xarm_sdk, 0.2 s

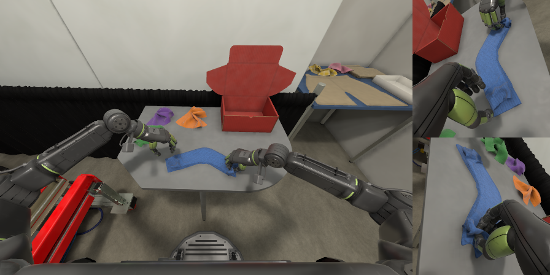R 416 -125 795, 5 7 -100, 54 84 9, 5, tips 16 43 119, 20 61 123, 4 66 123, -12 66 122, -28 68 109. L 453 176 878, -1 0 -100, -37 93 0, 40, tips 15 -19 124, 21 -75 125, 4 -74 125, -13 -75 122, -28 -77 109. Base. Head 0 48. Camera 101 0 1361, 67 0 -74, 0 -100 0
right.set_servo_cartesian([416.1, -125.1, 794.8, 175.1, 0.1, 147.0])
right.set_gripper_position(48)
right.move_thumb(16.4, 43.1, 119.0)
right.move_index(20.4, 61.1, 122.7)
right.move_middle(3.9, 65.9, 123.0)
right.move_ring(-12.3, 66.3, 121.8)
right.move_little(-28.0, 68.0, 109.4)
left.set_servo_cartesian([452.7, 176.3, 878.5, 179.9, -0.3, -158.4])
left.set_gripper_position(355)
left.move_thumb(14.7, -19.3, 124.4)
left.move_index(20.7, -74.6, 125.4)
left.move_middle(4.0, -74.3, 125.3)
left.move_ring(-12.7, -75.2, 121.6)
left.move_little(-27.5, -76.7, 109.0)
base.move(0.0, 0.0, 0.0)
head.move(-0.1, 47.9)

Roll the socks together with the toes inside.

right.set_servo_cartesian([416.1, -124.8, 793.8, 174.4, 0.1, 147.0])
right.set_gripper_position(0)
right.move_thumb(19.4, 65.1, 108.0)
right.move_index(19.9, 46.7, 117.7)
right.move_middle(3.9, 56.9, 121.1)
right.move_ring(-12.3, 62.3, 121.8)
right.move_little(-28.0, 65.0, 109.4)
left.set_servo_cartesian([452.4, 176.4, 878.7, 179.9, -0.2, -158.4])
left.set_gripper_position(356)
left.move_thumb(14.8, -19.1, 124.4)
left.move_index(20.7, -74.6, 125.3)
left.move_middle(4.0, -73.9, 125.2)
left.move_little(-27.4, -77.2, 109.0)
